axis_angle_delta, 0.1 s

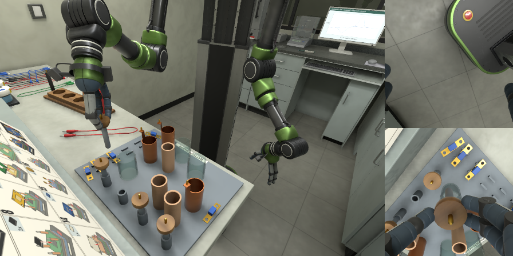R 594 -147 1065, 0 1 -100, -88 -48 -1, 29, tips 0 -23 145, 12 23 147, -12 24 146. L 166 315 674, -11 -10 -99, -69 -71 15, 126, tips 0 75 145, 12 -74 147, -12 -74 147. Base. Camera 915 205 1337, -79 -26 -56, -35 93 6

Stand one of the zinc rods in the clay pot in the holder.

right position: -4.7 -5.9 0.5; rotation: -0.06 0.11 -0.99 4.5; gripper: 1.5; thumb: 0.0 1.2 -0.4; index: 0.0 -1.1 -0.3; middle: 0.0 -1.0 -0.3
left position: 0.0 0.0 0.0
base: 0.0 0.0 0.0
